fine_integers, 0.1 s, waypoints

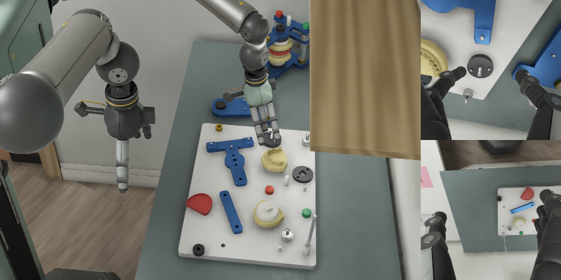R 350 -134 379, 0 0 -100, 0 100 0, 126, tips 0 -75 145, 23 74 147, 0 74 147, -23 74 147. L 612 318 97, 11 6 -99, -32 95 2, 70, tips 0 45 145, 23 -102 129, 0 -43 147, -23 -103 129. Base. Camera 585 -939 1223, -6 72 -70, 100 9 0
35036,-13394,37855,-12,-31392,20,12610,0,-7531,14509,2303,7363,14674,0,7363,14674,-2303,7363,14674,61198,31829,9712,-4817,29855,561,7007,0,4464,14489,2303,-10229,12942,0,-4314,14682,-2303,-10250,12912,0,0,0

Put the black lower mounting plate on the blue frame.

35052,-13329,37871,-3,-31404,-7,12610,0,-7528,14510,2303,7361,14675,0,7361,14675,-2303,7361,14675,64851,27891,10229,-1585,29755,298,7098,0,4393,14481,2303,-10259,12915,0,-4368,14612,-2303,-10308,12943,24,2,-2
